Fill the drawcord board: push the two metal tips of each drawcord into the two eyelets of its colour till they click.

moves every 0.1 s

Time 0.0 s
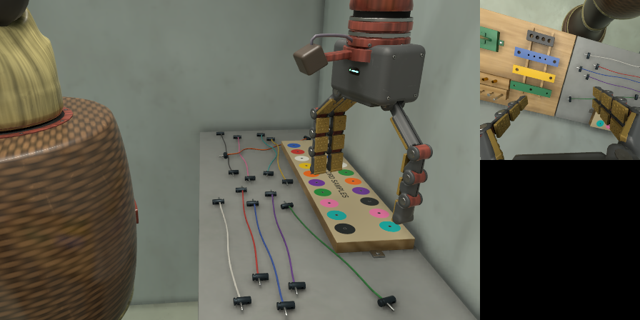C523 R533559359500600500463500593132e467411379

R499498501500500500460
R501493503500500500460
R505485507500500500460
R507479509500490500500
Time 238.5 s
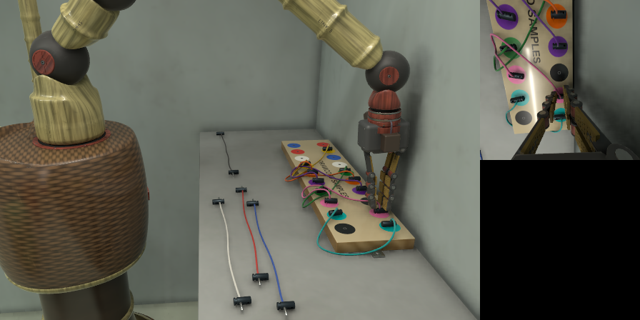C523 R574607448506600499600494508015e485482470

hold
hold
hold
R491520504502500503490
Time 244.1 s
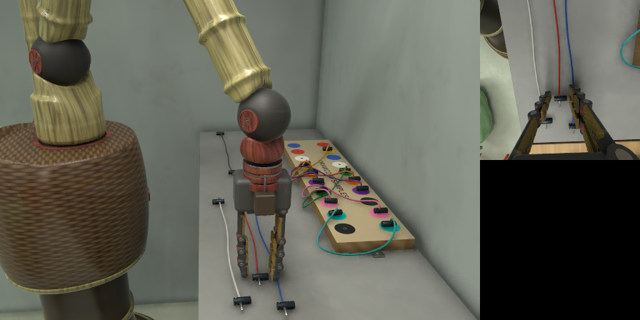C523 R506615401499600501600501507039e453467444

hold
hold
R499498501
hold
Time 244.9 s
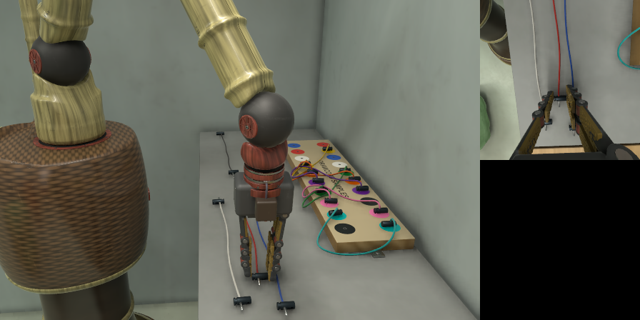C523 R506615400499599512600501507028e454469440

R499497497516500501500
R499492499511500500500
R499486500507500500500
R499477501504500500500
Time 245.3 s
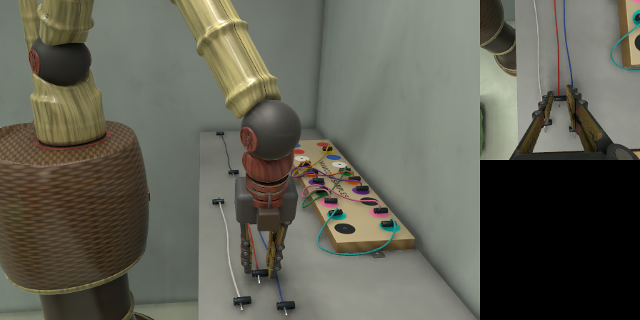C523 R506613399498597526600500507028e454472434

R499473500
R499480500
hold
hold
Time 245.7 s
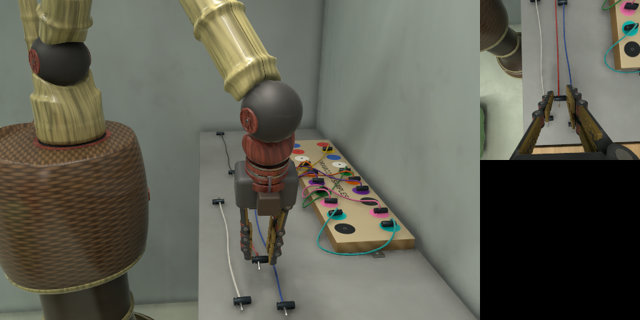C523 R506606400498596528600500507028e452469435

hold
R499498500
R498491502
R498480506
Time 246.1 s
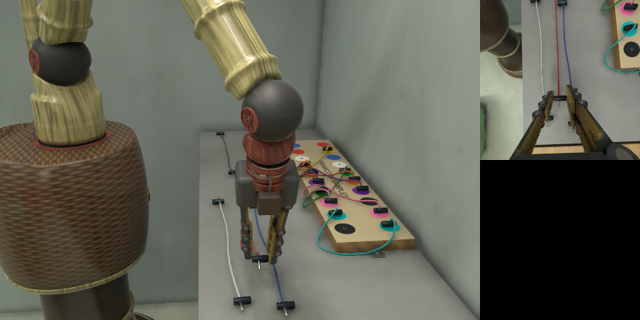C523 R506604400498596528600500507028e452469435

R499464515500501500500
R499449526501502500500
R501445540503504500500
R504454554505505500500
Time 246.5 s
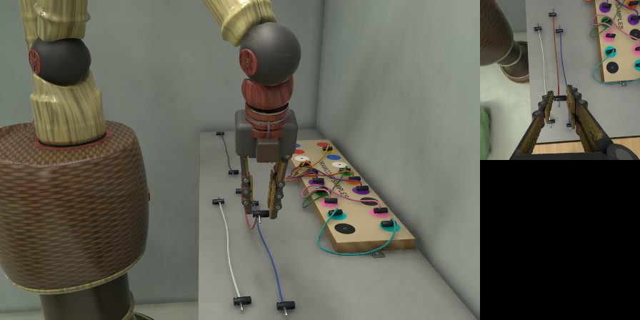C523 R507586412500596529600500503028e446457445

R506469564506505501500
R509480570508506501500
R510486572509506501500
R510491573510506500500
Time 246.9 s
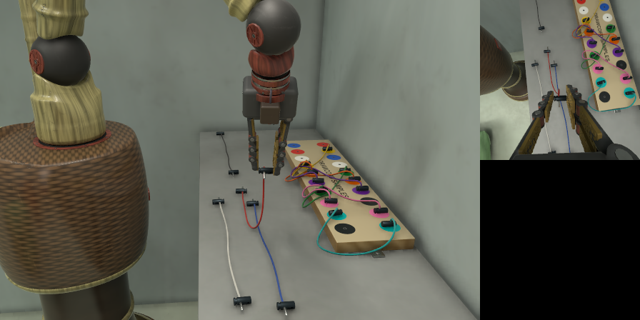C523 R511578439501593538600500495028e443449458

R510493573510505499500
R510495573510504499500
R510497573510503499500
R511499573511501499500
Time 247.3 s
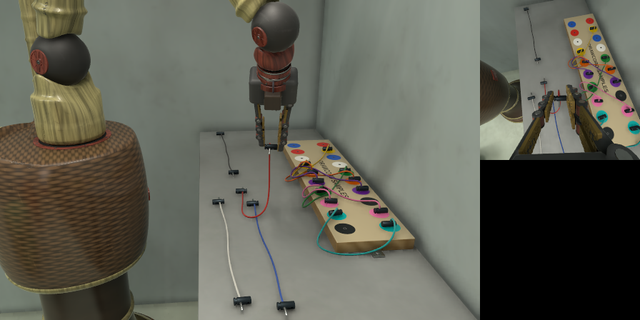C523 R516577468505587549600500490028e443447467

R511500573511500499500
R512501572511500499500
R513502572511500499500
R513504572511501499500
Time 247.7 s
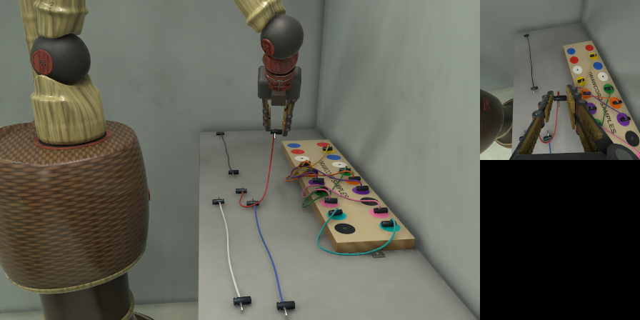C523 R523578496505580560600500491028e447448475

R514506572511501499500
R515509571510500499500
R519514569509500498500e530519521
R523520567509501498500e535525522
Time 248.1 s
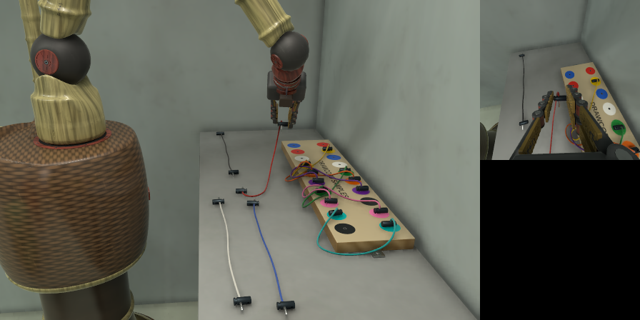C523 R530582524506572570600500491028e456453483

R526527561509501499500e539531521
R528535553508501499500e543540520
R526536540506500499500
R520533527504501499500
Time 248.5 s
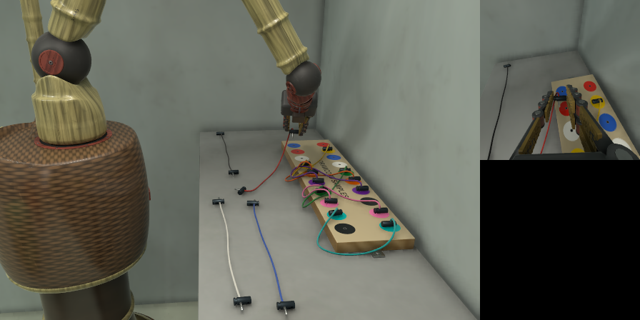C523 R542596543506565576600501492028e471467491

R513525514
R507518506
R503510502
hold
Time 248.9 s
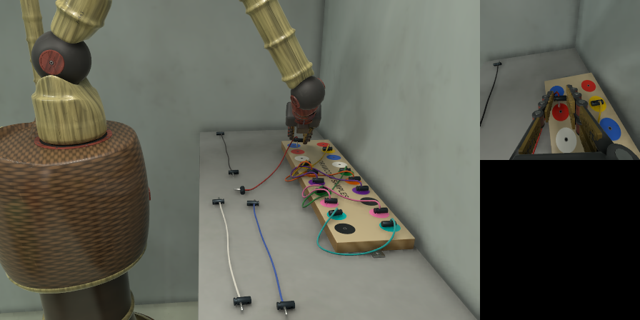C523 R545603546507564577600500491028e477474493

R499500500500500499500
hold
hold
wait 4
R500500497
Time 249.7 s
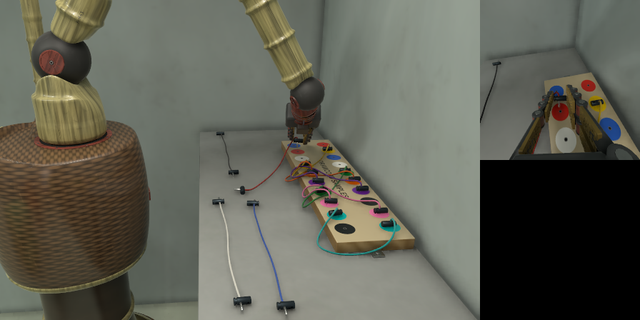C523 R545603546508564576600499491028e477474493

R501501494
R500503494
R499503496
R498504499
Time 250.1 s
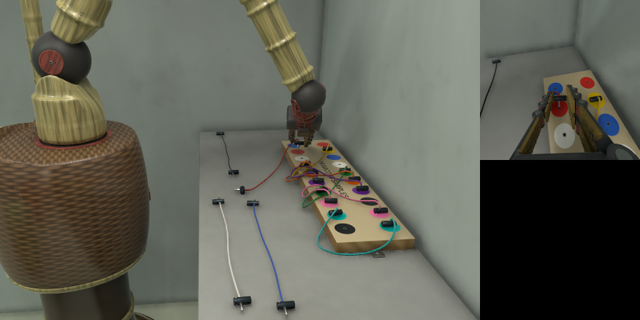C523 R545604544508564577600499491028e478475491

R499503501
R499504501
R499503501
hold
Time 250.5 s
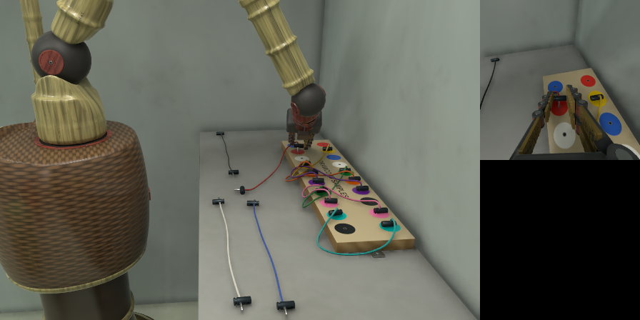C523 R545606544508564577600499491028e479477491

hold
R499499499497500500500
R499499497494500501500
R498499496490500501500
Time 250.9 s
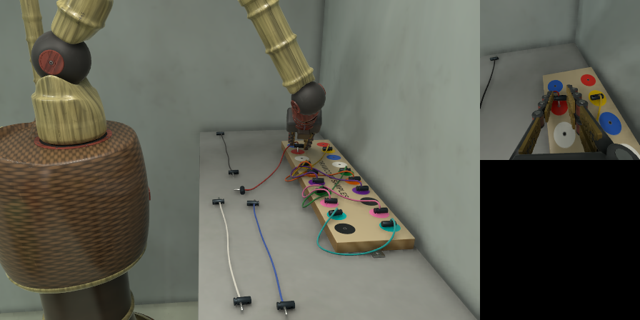C523 R545607544507567574600500491029e478476492

R498499495487500501497
R498499495483500501500
R498500496481500502500
R498500499478500502500
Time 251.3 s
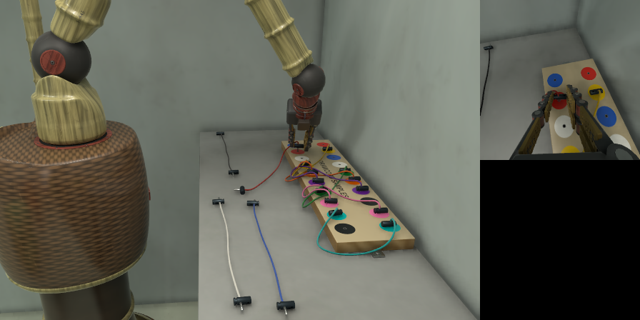C523 R545607542506579561600500491029e475469497

R498500501477500502500
R498500503476500502500
R499501503475500502500
R499501503476500502500
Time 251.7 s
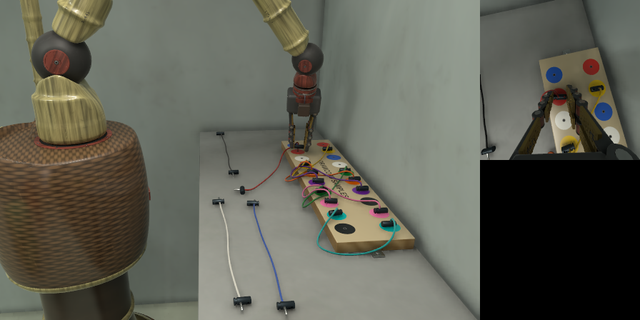C523 R545607543502596529600501490028e473465508

R499502502477500501490
R499503501482500501490
R499503500486500501490
R498504498492500501500
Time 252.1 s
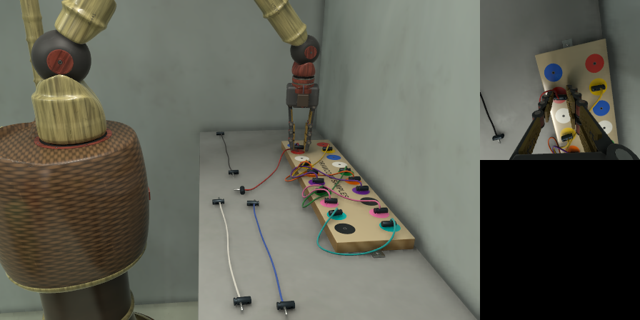C523 R545608544500600504599500490028e473466518

R497504497
R497505497
R497505498
hold
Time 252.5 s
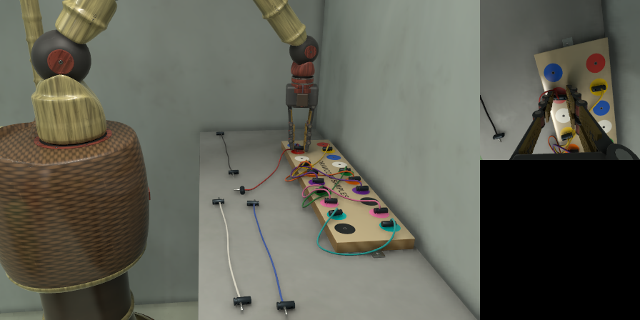C523 R545609544501600501599499490027e473467519

hold
hold
hold
R497502499500500501510
R498500500500500501507
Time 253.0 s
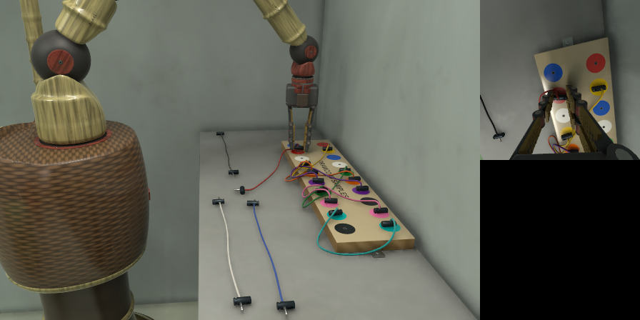C523 R545609544500600501600500490027e473467519

hold
R498498500
R498489501
R497480503
